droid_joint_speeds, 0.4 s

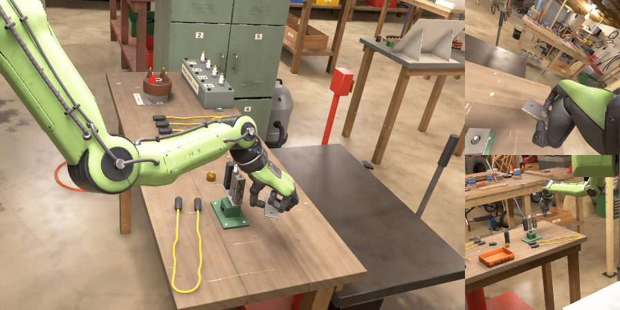R joints 12 29 79 -67 55, 520 -443 106, 3 3 -100, 59 -81 0, 15, tips 17 26 107, 17 66 108, 6 45 63, -10 43 56. Torso joints 902. Base. Camera -194 -836 705, 70 51 -50, 64 -76 12

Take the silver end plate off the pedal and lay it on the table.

[-0.19, -0.03, -0.46, 0.68, -0.02, 1.00, 0.000, 0.000, 0.000, 0.000, 0.000, 0.000, 0.000, 0.000, -0.004, 0.000, 0.000, 0.000, 0.000, 0.000, 0.000, 0.000]
